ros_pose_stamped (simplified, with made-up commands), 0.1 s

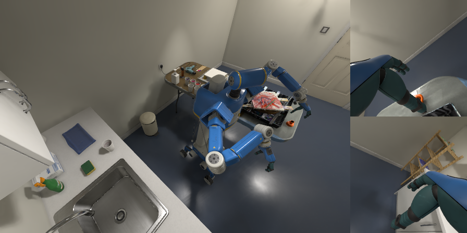R 452 -208 350, 0 0 -100, 92 -38 0, 89, tips 15 -6 124, 21 98 127, 4 99 125. L 470 537 245, 0 -1 -100, -97 -25 0, 90, tips 15 6 125, 21 -99 125, 4 -99 125. Base. Camera 353 -816 1171, -51 41 -76, 65 76 -2
right_pose: {position: {x: 0.4518, y: -0.2078, z: 0.3505}, orientation: {x: 0.832, y: 0.555, z: 0.001, w: 0.001}}
right_gripper: {position: 0.0890}
right_thumb: {thumb_x: 0.0150, thumb_y: -0.0055, thumb_z: 0.1244}
right_index: {index_x: 0.0206, index_y: 0.0975, index_z: 0.1267}
right_middle: {middle_x: 0.0043, middle_y: 0.0994, middle_z: 0.1251}
left_pose: {position: {x: 0.4698, y: 0.5371, z: 0.2453}, orientation: {x: 0.792, y: -0.610, z: 0.002, w: 0.002}}
left_gripper: {position: 0.0904}
left_thumb: {thumb_x: 0.0152, thumb_y: 0.0061, thumb_z: 0.1245}
left_index: {index_x: 0.0212, index_y: -0.0993, index_z: 0.1251}
left_middle: {middle_x: 0.0040, middle_y: -0.0992, middle_z: 0.1251}
base: {forward: 0.0000, left: 0.0000, turn_left: 0.000}

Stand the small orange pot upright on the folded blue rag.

right_pose: {position: {x: 0.4521, y: -0.2080, z: 0.3504}, orientation: {x: 0.832, y: 0.555, z: 0.001, w: 0.000}}
right_gripper: {position: 0.0893}
right_thumb: {thumb_x: 0.0150, thumb_y: -0.0058, thumb_z: 0.1246}
right_index: {index_x: 0.0209, index_y: 0.1015, index_z: 0.1249}
right_middle: {middle_x: 0.0036, middle_y: 0.0998, middle_z: 0.1258}
left_pose: {position: {x: 0.4722, y: 0.5902, z: 0.2119}, orientation: {x: 0.802, y: -0.597, z: 0.002, w: 0.000}}
left_gripper: {position: 0.0902}
left_thumb: {thumb_x: 0.0151, thumb_y: 0.0066, thumb_z: 0.1239}
left_index: {index_x: 0.0212, index_y: -0.0994, index_z: 0.1250}
left_middle: {middle_x: 0.0041, middle_y: -0.0988, middle_z: 0.1254}
